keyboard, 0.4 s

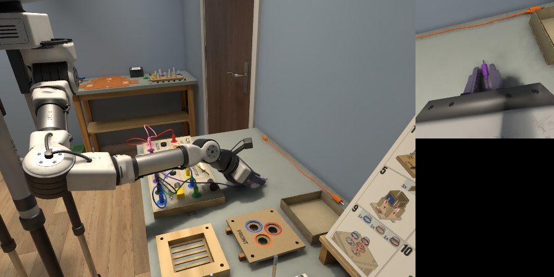R 148 470 690, 74 62 28, 36 0 -93, 23. Base. Camera 1285, -1 43 90, 100 3 0

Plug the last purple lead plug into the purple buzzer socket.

> r2 x23
